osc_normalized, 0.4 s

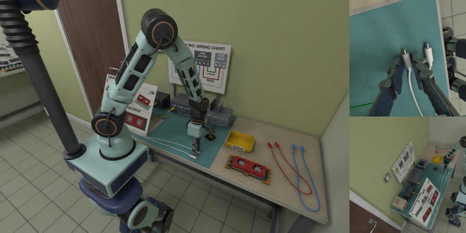R 316 -232 871, 0 0 -100, -100 -3 0, 20. Base. Camera -301 -499 1527, 70 45 -56, 53 -85 -2

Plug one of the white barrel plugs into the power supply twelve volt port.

[-0.001, 0.001, -0.002, 0.002, 0.003, 0.001, 0.86, 0.000, 0.000, 0.000]
